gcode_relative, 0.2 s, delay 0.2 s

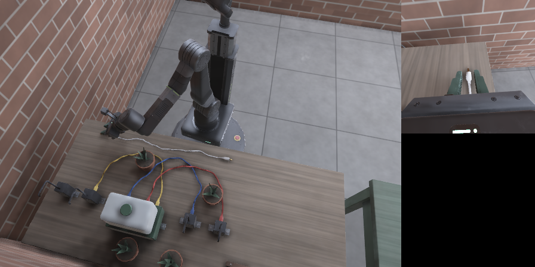R 461 -354 924, 11 -73 -67, -99 -15 0, 25. Base. Camera 860 277 1981, -45 -18 -88, -36 93 0

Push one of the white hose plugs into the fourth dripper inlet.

G91 G1 X0.4 Y0.8 Z-0.3
